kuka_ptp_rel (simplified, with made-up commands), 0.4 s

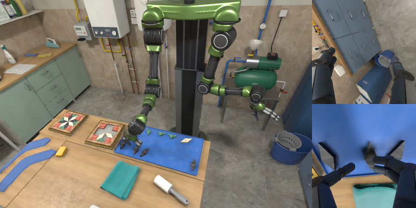R joints -4 19 75 -40 -98 -87, 577 -256 890, 0 -1 -100, 5 100 -1, 37, tips 0 -27 130, 12 26 131, -12 27 131. L joints 74 -18 124 -12 -100 -15, 156 585 951, 17 68 -71, -48 -58 -66, 126, tips 0 75 145, 12 -74 147, -12 -74 147. Torso joints 728. Base. Camera 1182 211 1874, -70 -30 -65, -32 94 -9

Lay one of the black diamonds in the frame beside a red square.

R: PTP_REL {A1 -0.84, A2 0.25, A3 -2.10, A4 -0.03, A5 1.04, A6 1.76}
